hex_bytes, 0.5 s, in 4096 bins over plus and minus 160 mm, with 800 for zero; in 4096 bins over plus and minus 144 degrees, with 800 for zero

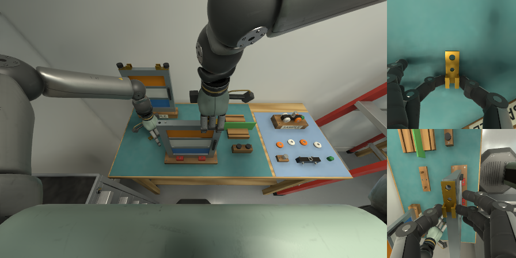R 54 329 266, 5 99 15, 1 15 -99, 17, tips 0 -22 146, 23 26 147, 0 13 143, -23 26 146. L -223 631 412, 1 100 0, -66 1 75, 16, tips 0 19 144, 23 -77 145, 0 -15 145, -23 -87 141. Base. Head 0 55. Camera 647, 0 82 57, 100 0 0

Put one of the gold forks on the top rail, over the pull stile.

81B807829800800800FBE800800800800800800800800800800800800800800800800800800FDA800800800800800800800800800800800800800800800800800
